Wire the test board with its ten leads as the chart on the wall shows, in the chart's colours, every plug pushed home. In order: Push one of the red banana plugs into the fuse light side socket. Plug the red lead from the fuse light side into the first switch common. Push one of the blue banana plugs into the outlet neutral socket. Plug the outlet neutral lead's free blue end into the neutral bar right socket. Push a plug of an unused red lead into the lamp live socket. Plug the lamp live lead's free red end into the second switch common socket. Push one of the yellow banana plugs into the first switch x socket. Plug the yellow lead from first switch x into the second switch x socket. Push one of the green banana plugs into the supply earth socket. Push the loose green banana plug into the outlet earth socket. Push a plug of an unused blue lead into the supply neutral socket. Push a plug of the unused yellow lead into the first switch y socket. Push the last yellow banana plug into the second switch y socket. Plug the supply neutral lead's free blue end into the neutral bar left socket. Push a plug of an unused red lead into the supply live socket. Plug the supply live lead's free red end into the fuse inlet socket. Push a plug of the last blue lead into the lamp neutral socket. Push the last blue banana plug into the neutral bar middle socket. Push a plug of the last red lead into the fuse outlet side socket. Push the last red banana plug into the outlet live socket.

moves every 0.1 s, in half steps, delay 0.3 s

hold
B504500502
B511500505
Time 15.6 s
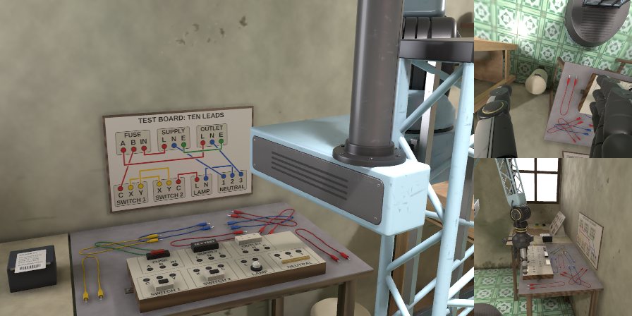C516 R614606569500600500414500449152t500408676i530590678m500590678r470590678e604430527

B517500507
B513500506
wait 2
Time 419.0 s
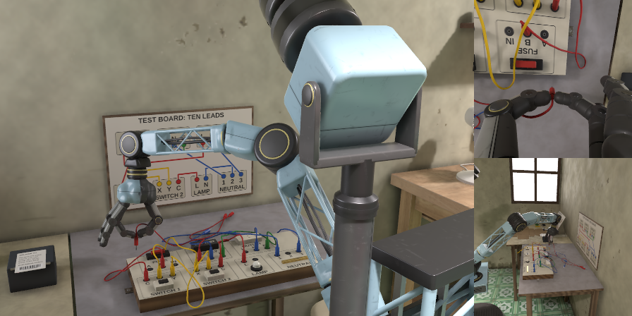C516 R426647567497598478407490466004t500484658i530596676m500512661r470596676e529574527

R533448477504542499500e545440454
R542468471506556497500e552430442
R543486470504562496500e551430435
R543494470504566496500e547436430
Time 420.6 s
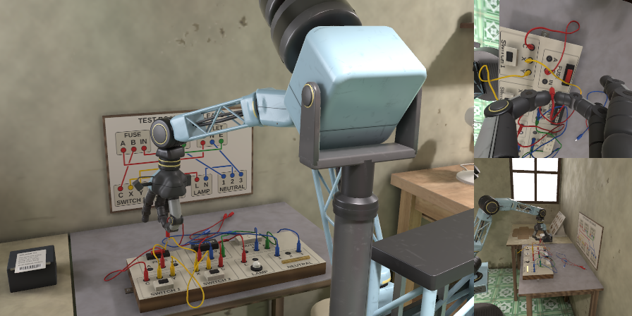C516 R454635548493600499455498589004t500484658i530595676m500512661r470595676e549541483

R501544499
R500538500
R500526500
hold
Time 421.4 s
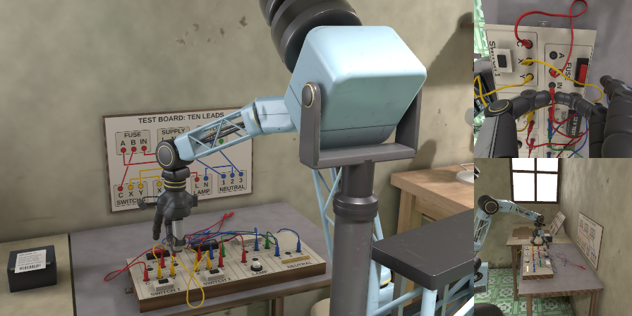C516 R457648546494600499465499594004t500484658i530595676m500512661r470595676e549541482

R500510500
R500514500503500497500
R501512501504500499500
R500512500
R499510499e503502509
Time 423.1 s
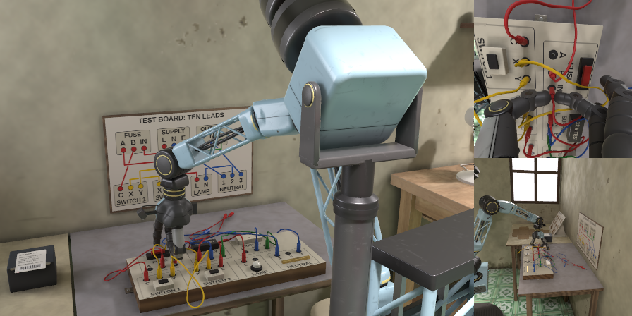C516 R457654546496600502465496594004t500484658i530595676m500512661r470595676e548541484

R501520499
hold
R500512500
hold
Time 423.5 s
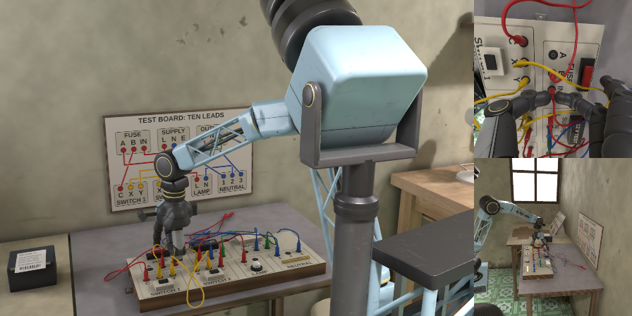C516 R457655546496600503465496594004t500484658i530595676m500512661r470595676e548542484

hold
R500506500
R500500500t500511494i500499501m500481488
Rt500504498i500499500m500493497
R500500500t500499500i500500499m500500499
Ri500501500m500501500
Rt500499500i500501500
Rt500498500m500502500
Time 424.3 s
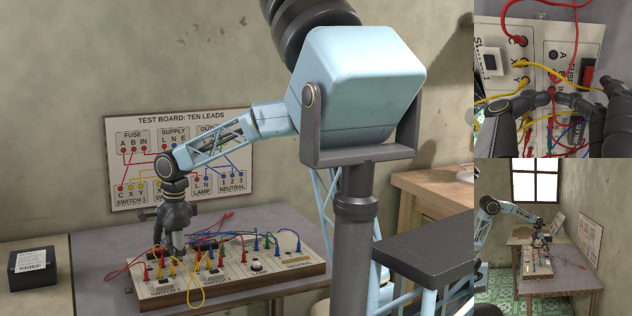C516 R457655546496600502465496594005t500484658i530595675m500512661r470595676e548542484

Rt500496500m500504500
Rt500493500i500509495m500508500r500510495
Ri500519489r500519489
Rt500497500i500520488m500505499r500520488
Ri500514491m500502499r500517488
Ri500510493r500511492
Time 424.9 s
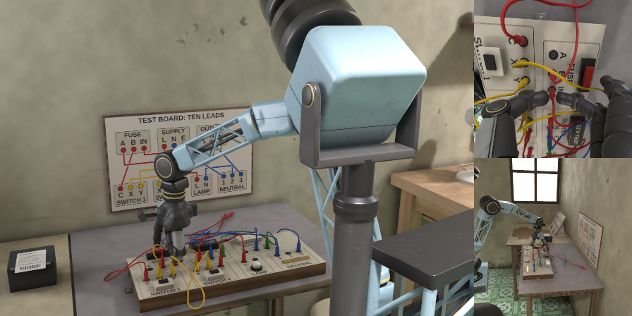C516 R457655546496600502465496594013t500480658i530597675m500516661r470597675e548542484

Ri500508494r500508494
Ri500506495
hold
hold
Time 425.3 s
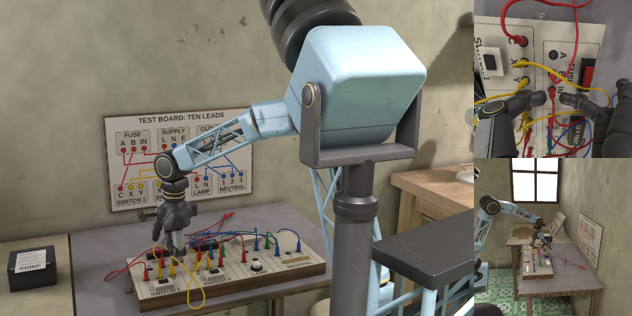C516 R457655546496600502465496594021t500477657i530620661m500521660r470622660e548542484

R499494499t500496500i500501499m500504500
R496488498t500493500m500507500
R492482497t500490501m500510500
R490480496t500489501m500511501
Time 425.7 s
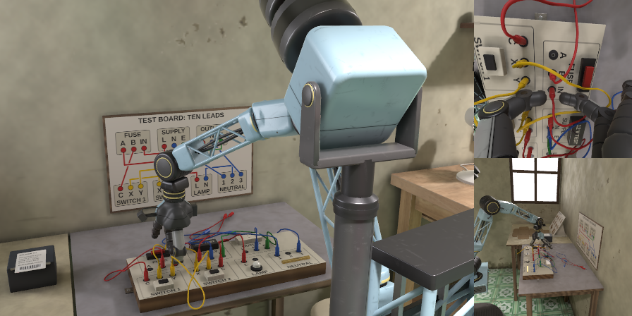C516 R457655546496600502465496594021t500477658i530624657m500521660r470624657e548542484

R487476495t500488506m500511506
R486472494t500486510m500510509
R483470494t500488509
R482468492t500498502m500498496
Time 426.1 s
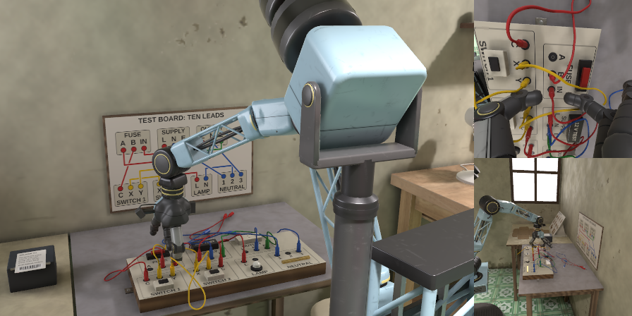C516 R456652545496600502465496594039t500468658i530624657m500531660r470624657e548541484

R485462495t500510492m500492492
R491458503t500515491m500490493
R508458523500504500500t500514492m500490497
R526464547500508500500t500508496m500490499
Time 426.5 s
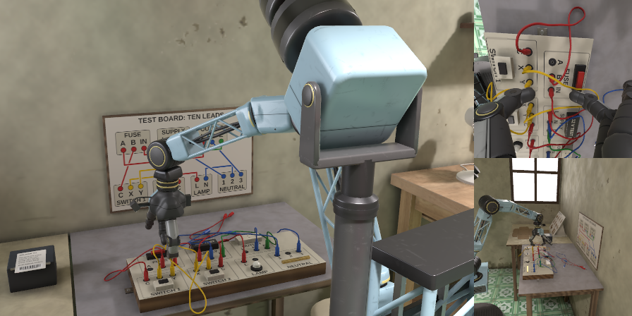C516 R453647544496600502465496594061t500455667i530624657m500539667r470624657e547541482

R543476572501512499500t500503498m500495499
R552486586503514500500t500501500m500495500
R554496592503516500500t500503501m500496500
R556498593504516499500t500505501
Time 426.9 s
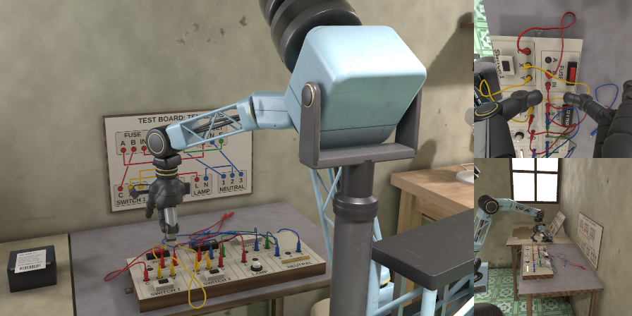C516 R455638550496600503469496595030t500472657i530624657m500525660r470624657e549541483

R557502592504518499500
R557500592506518500500t500500499m500498499
R558500593506518500500t500503498i500495504m500492497r500498502e512514536
R556500593504518499500t500502500i500501500m500500501r500500499e510516540
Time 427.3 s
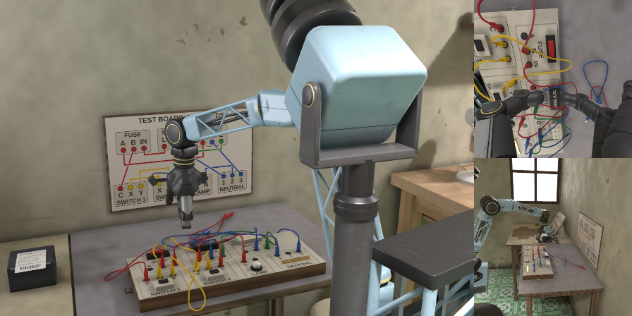C516 R464637566496600505478495597024t500474658i530625657m500521660r470624657e550542486

R557500592504518499500t500502499i500500501m500497499r500499500e509516541
R557502592506518497500t500501501i500502498m500504502r500503498
R554506589506516497500m500503501
R550518588504516499500i500502498r500504496
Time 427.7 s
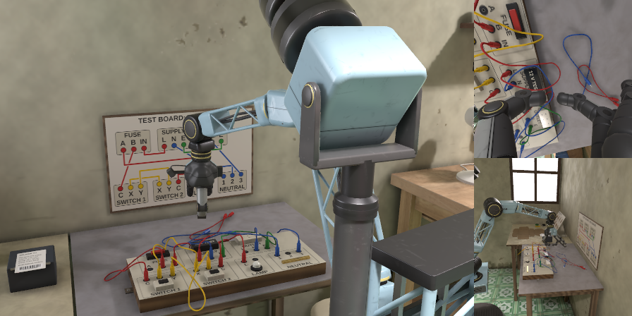C516 R476637584497600508490492599017t500477657i530622659m500517659r470623659e552545493

R550534582504512499500i500503497
R548552576504510499500i500503497
R538564563503508500500i500505496
R530568549503506500500i500503497
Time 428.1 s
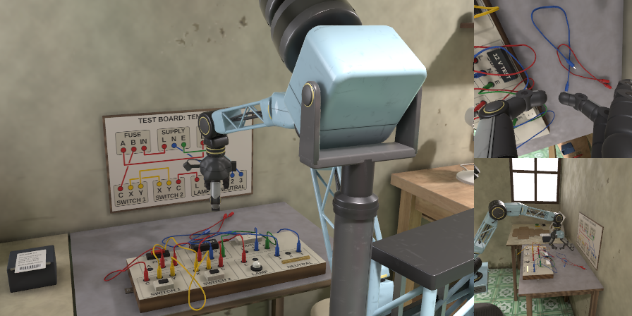C516 R487638602500599510501490599019t500477658i530621661m500520660r470624657e553549502

R518570530503504500500i500505496
R510568513i500504496
R503558503
R500544500e504508513
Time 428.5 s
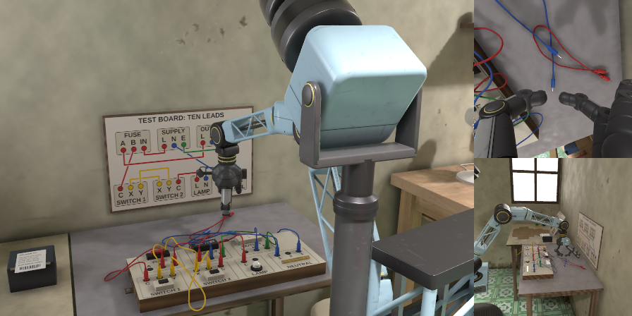C516 R495650615501599511508489599020t500478658i530622660m500520660r470625657e553554511

R499524499i500503497
R500510500
hold
Ri500503497
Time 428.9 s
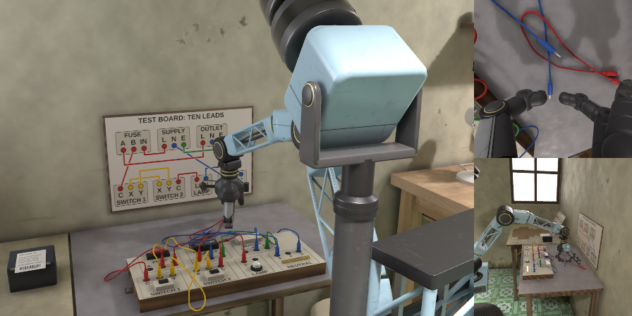C516 R496662617501599512508488599020t500478658i530621660m500520660r470625657e553557516

hold
R500508500500498500500
R499522499500496500500i500503497
R499534499500496500500
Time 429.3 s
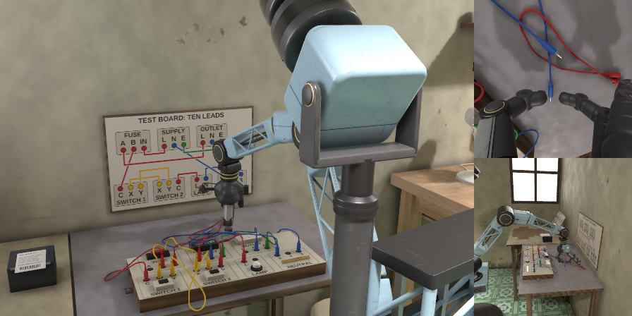C516 R497663617501599512508488599020t500478658i530620661m500520660r470625657e553557515

R500536500i500503497
R500530500500498500500i500503497
R500520500i500503497
R501512499i500507494
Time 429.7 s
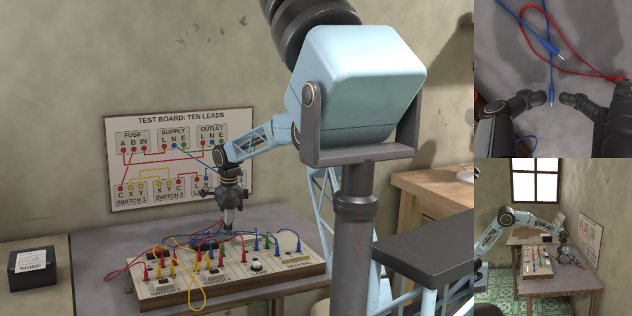C516 R496667617501599512506488599020t500478658i530619662m500520660r470625657e553558517

hold
Ri500507493
Rt500499501i500503497
Ri500502498
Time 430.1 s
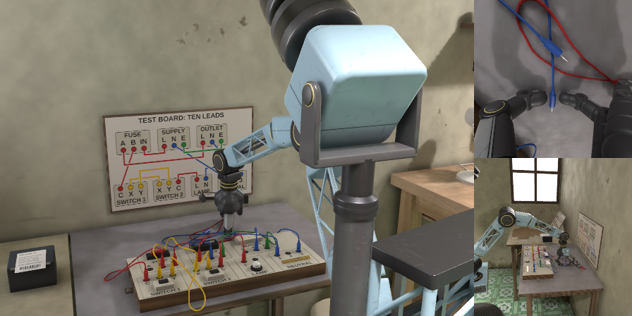C516 R496671617501599512505488599019t500478657i530622659m500520660r470625657e552559518

Ri500503498
R501500501t500498501i500504496
Ri500502498
hold
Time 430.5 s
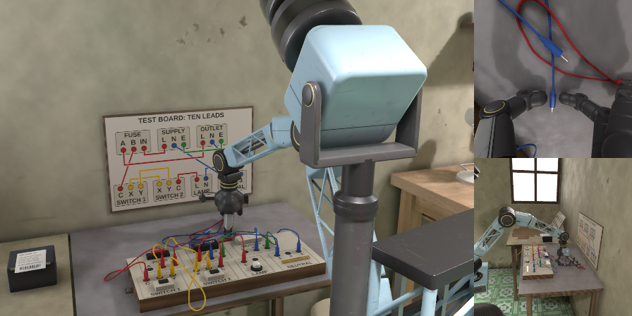C516 R496671617501599512505488599019t500478657i530622659m500520660r470625657e552559518

Rt500501501m500498500
Rt500505501m500495500
Rt500505500m500495500
Rt500504500m500495500
Rt500503500m500495500
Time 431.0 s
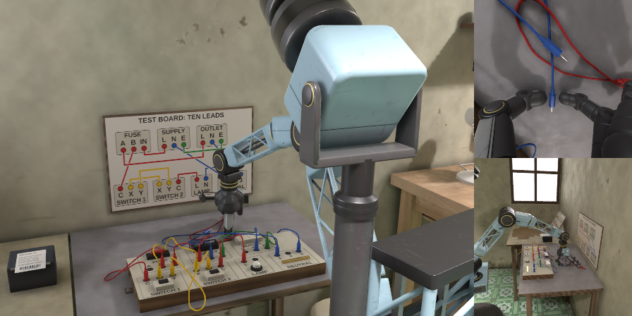C516 R496670617501599512506488599019t500478658i530625657m500520660r470625657e553559518

Rt500503500m500495500
Rt500503500m500495500
Rt500500499i500499501m500498498r500499501
Rt500501498i500494505m500496496r500494505
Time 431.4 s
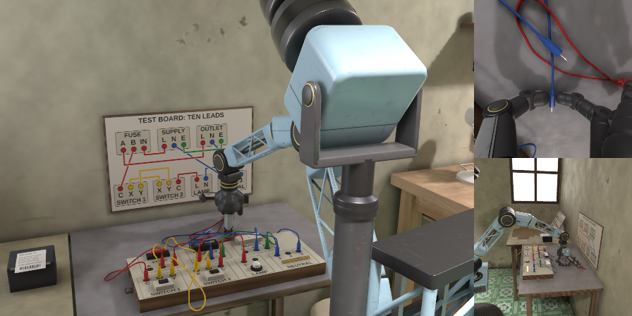C516 R496670617501599512505488599008t500482658i530625657m500514660r470625657e553559518

Ri500493506r500493506
Rt500503499i500492506m500495498r500492506
Ri500492506r500492506
Ri500492506r500492506
